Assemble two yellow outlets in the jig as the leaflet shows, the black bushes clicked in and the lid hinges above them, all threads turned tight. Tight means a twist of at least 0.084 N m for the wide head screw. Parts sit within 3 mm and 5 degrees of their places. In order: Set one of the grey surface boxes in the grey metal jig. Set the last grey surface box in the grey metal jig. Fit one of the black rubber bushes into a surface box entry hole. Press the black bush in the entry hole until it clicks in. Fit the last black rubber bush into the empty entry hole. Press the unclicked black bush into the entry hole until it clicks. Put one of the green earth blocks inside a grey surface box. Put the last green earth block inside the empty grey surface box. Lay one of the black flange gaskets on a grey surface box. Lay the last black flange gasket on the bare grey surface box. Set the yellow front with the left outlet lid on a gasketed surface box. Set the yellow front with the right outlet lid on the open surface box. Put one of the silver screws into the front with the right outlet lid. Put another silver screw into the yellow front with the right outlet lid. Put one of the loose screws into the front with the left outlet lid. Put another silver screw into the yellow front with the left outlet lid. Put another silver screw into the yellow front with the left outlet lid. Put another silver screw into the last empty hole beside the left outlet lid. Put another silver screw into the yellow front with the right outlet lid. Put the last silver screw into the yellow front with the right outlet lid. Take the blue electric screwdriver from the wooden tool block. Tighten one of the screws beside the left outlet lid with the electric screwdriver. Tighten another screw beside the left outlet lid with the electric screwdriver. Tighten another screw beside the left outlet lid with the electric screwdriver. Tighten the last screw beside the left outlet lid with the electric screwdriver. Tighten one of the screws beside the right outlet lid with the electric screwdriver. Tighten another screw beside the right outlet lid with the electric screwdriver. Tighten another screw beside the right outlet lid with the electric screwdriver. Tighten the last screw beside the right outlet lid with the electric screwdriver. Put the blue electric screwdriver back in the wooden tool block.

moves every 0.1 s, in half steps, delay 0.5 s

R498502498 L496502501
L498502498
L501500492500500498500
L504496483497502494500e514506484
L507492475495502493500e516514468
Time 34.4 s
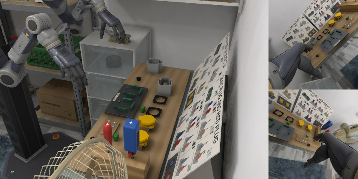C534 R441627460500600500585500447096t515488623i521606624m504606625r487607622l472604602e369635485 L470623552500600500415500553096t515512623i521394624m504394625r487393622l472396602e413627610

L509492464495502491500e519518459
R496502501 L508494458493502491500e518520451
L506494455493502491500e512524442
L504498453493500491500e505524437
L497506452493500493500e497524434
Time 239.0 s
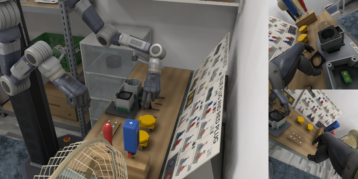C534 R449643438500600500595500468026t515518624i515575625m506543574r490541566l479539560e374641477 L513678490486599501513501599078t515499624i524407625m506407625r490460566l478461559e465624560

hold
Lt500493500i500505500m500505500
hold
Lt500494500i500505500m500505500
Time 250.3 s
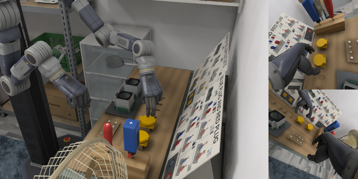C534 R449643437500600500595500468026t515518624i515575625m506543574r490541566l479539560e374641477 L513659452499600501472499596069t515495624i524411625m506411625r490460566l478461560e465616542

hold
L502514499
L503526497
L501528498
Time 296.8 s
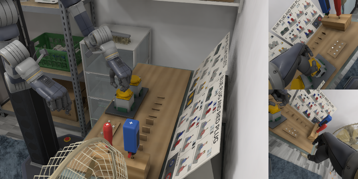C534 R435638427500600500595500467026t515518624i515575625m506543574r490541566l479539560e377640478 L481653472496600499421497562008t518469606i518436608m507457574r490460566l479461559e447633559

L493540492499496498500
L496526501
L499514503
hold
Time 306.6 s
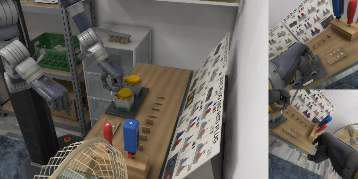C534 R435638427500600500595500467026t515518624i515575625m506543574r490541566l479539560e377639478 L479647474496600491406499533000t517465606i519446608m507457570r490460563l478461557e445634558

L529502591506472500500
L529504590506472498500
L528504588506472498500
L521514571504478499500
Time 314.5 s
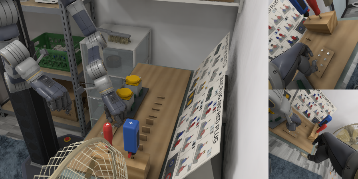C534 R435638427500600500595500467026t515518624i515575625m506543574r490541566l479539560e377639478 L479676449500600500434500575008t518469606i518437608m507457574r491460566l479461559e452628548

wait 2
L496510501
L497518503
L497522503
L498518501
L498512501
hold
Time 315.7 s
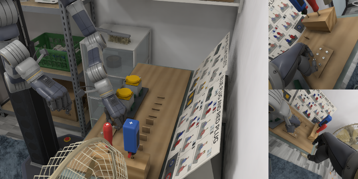C534 R435638427500600500595500467026t515518624i515575625m506543574r490541566l479539560e377639478 L479680450500600500434500575008t518469606i518437608m507457574r491460566l479461559e451628548

Li501505500
Li500505500
Li500505500
Lt500499500i501505500
Lt500501500i500501499
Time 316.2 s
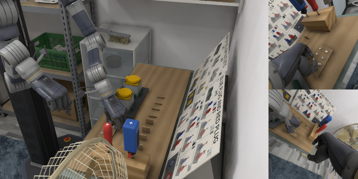C534 R435638427500600500595500467026t515518624i515575625m506543574r490541566l479539560e377639478 L479680450500600500434500575002t518466606i518441608m507457574r491460566l479461559e451628548

Lt500500499i500501499m500500499r499500499
Lm500500498r499500498l500500499
Lt500499499i500502499m500500497l500500498
Lt500499500r500499498
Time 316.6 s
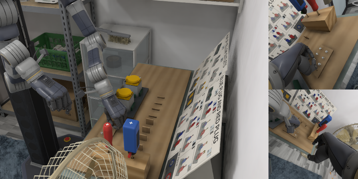C534 R435638427500600500595500467026t515518624i515575625m506543574r490541566l479539560e377639478 L479680450500600500434500575000t518465606i519445609m507457574r491460566l479461559e451628548

Lr500499498
Lm500500499l500500499
L499500503
L499490503
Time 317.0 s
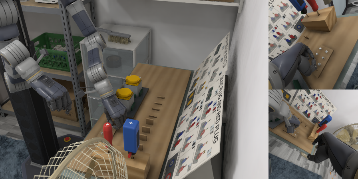C534 R435638427500600500595500467026t515518624i515575625m506543574r490541566l479539560e377639478 L479680450500600500434500575000t518465606i519446608m507457572r490460564l479461558e451628548

L501478502
L500458500
L498438501
L499418503
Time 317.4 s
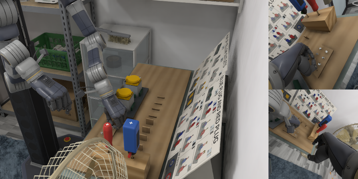C534 R435638427500600500595500467026t515518624i515575625m506543574r490541566l479539560e377639478 L478680450500600500434500575000t518465606i519446607m507457571r490459563l478461557e451628548

L502406506500502500500
L511408522500506500500e528486503
L520420542500510500500e528490521
L532448566500518500500
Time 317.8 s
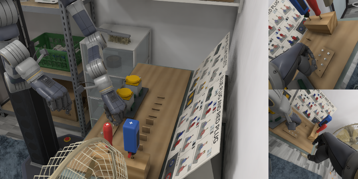C534 R435638427500600500595500467026t515518624i515575625m506543574r490541566l479539560e377639478 L478669450500600500434500575000t518465606i519446607m507457571r490459563l478461557e452627548

L542476585500522500500
L545494595501524502500
L545500595501526502500
L546502592500526500500
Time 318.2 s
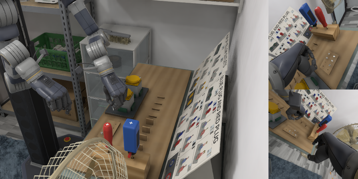C534 R435638427500600500595500467026t515518624i515575625m506543574r490541566l479539560e377640478 L481651454500600500437500578000t518465606i519446607m507457571r490459563l478461557e457625550

L543506587500524500500
L528522562500516500500
L515540535500510500500
L507544515
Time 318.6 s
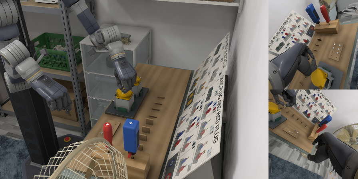C534 R435638427500600500595500467026t515518624i515575625m506543574r490541566l479539560e377639478 L491648474500600500452500588000t518465606i519446607m507457571r490459563l478461557e455629564

L501536504
L498524501
L498512501
L499506503
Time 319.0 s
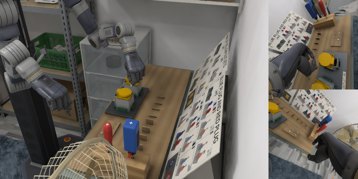C534 R435638427500600500595500467026t515518624i515575625m506543574r490541566l479539560e377639478 L498653488500600499465501594000t518465606i519446607m507457571r490459563l478461557e450632572

hold
hold
L498502501
hold
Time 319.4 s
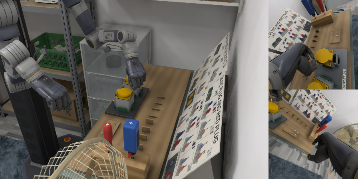C534 R435638427500600500595500467026t515518624i515575625m506543574r490541566l479539560e377639478 L498657488500600499465501594000t518465606i519446607m507457571r490459563l478461557e448633572

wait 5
L499504503506500504500
L501508502511500507500
L500508500508500506500
L498508501e513494502
L498506501
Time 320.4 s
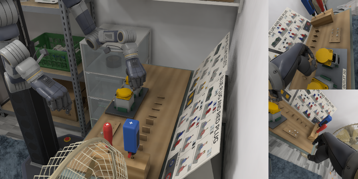C534 R435638427500600500595500467026t515518624i515575625m506543574r490541566l479539560e377639478 L498658488500600499465501594000t518465606i519446607m507457571r490459563l478461557e448633572

L499506503
hold
L498504501
hold
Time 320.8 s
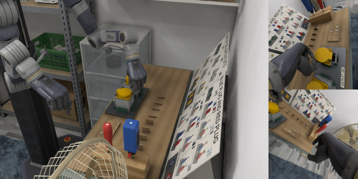C534 R435638427500600500595500467026t515518624i515575625m506543574r490541566l479539560e377640478 L498659488495600505465494593000t518465606i519446607m507457571r490459563l478461557e452632571

hold
hold
L499506503
L499512503
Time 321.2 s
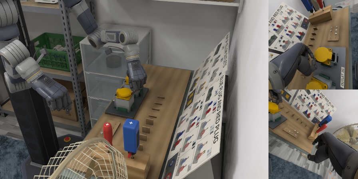C534 R435638427500600500595500467026t515518624i515575625m506543574r490541566l479539560e377640478 L498660488496600505465494593000t518465606i519446607m507457571r490459563l478461557e451632572

hold
Lt500498499i500501501
hold
L498502501
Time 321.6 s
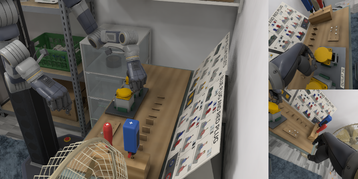C534 R435638427500600500595500467026t515518624i515575625m506543574r490541566l479539560e377640478 L498660488496600505465494593000t518465606i519446607m507457571r490459563l478461557e451632572

hold
Lt500499500
Lt500501500i500499500
Lt500502500i500497500
Lt500504500i499496500
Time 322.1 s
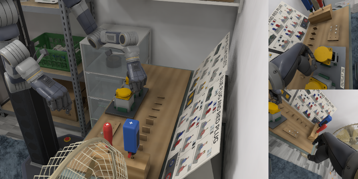C534 R435638427500600500595500467026t515518624i515575625m506543574r490541566l479539560e377640478 L498661488496600505465494593000t518465606i519447608m507457570r490459563l478461557e451632572

Lt500505500i499495500
Lt500502500i499492500m500500502r500500502l500500501
Lt500499500i499492500l500500502
Li499494500m499500502r500500502
Li500499500m499500502r500500502
Li500502500l501500501
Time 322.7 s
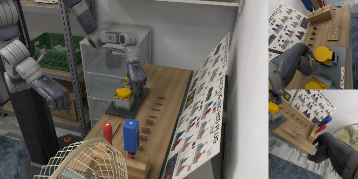C534 R435638427500600500595500467026t515518624i515575625m506543574r490541566l479539560e377640478 L498662488495600505465494593004t518469606i518443608m507457570r490459563l478461557e451632572

hold
hold
L498484501t500502500i500499500
L497466499i500499500
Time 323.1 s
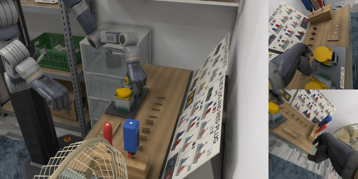C534 R435638427500600500595500467026t515518624i515575625m506543574r490541566l479539560e377640478 L498661488495600505465494593007t518468606i518436608m506457573r490459566l478461559e451632572

L487458485497490499500
L473460469497480499500
L462468453499472498500
L454476441499466498500
L450488434499464496500
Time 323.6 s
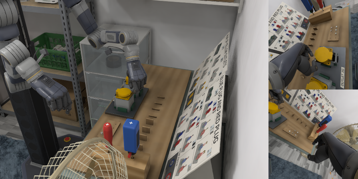C534 R435638427500600500595500467026t515518624i515575625m506543574r490541566l479539560e377640478 L498658488496600505465494593008t518469606i518436608m506457574r490459566l479461559e452631571

L450498434497462497500
L450512436497462497500
L450526436499462496500
L454552441499466496500
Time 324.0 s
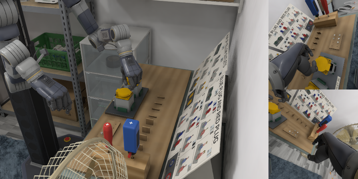C534 R435638427500600500595500467026t515518624i515575625m506543574r490541566l479539560e377640478 L491650478496600503447496584009t518470606i518436608m506457574r490459566l479461559e453631565

L458574448497470497500e488494457
L466584458497474499500
L474580471499480498500
L484564484499488498500
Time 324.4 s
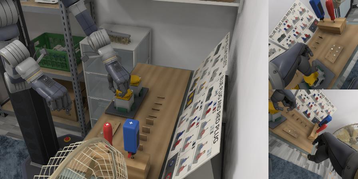C534 R435638427500600500595500467026t515518624i515575625m506543574r490541566l479539560e377640478 L480652463498600501425498566009t518470606i518436608m506457574r490459566l479461559e452629554

L494542494
L498524501
L499514503
hold
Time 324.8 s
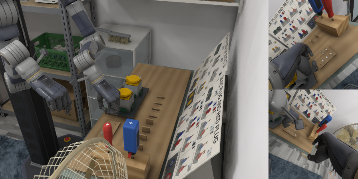C534 R435638427500600500595500467026t515518624i515575625m506543574r490541566l479539560e377640478 L472669453500600500413500550009t518470606i518436608m506457574r490459566l479461559e449628546

hold
L499502503
hold
hold
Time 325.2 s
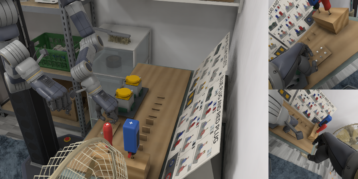C534 R435638427500600500595500467026t515518624i515575625m506543574r490541566l479539560e377640478 L472676452501600500412501548009t518470606i518436608m506457574r490459566l479461559e448629545

hold
L499510503
L497518503
L497522503499500503500
L499520503
hold
L499504503
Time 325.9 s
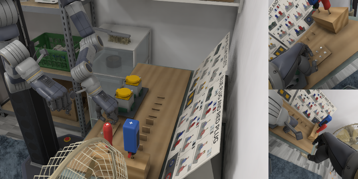C534 R435638427500600500595500467026t515518624i515575625m506543574r490541566l479539560e377640478 L472676452501600500412501548009t518470606i518436608m506457574r490459566l479461559e447629545

hold
hold
Lt500496500i500504500
Lt500495500i500505500
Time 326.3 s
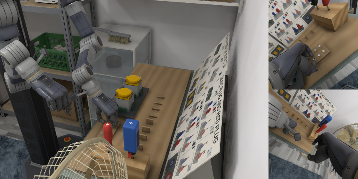C534 R435638427500600500595500467026t515518624i515575625m506543574r490541566l479539560e377640478 L471680453499600500412500548009t518470606i518436608m506457574r490459566l479461559e447629545

Li501505500
Li501505500
Lt500499500i501505500
Lt500499500i500505500
Lt500498500i500505500
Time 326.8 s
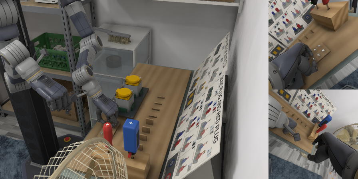C534 R435638427500600500595500467026t515518624i515575625m506543574r490541566l479539560e377640478 L471680453499600500412500548004t518467606i518439608m506457574r490459566l479461559e447629546

Lt500501499i500501499
Lt500500499i500501498m500500499r500500499l500500499
Lt500498499i500502498m500500498r500500498l500500498
Lt500498500r500500497
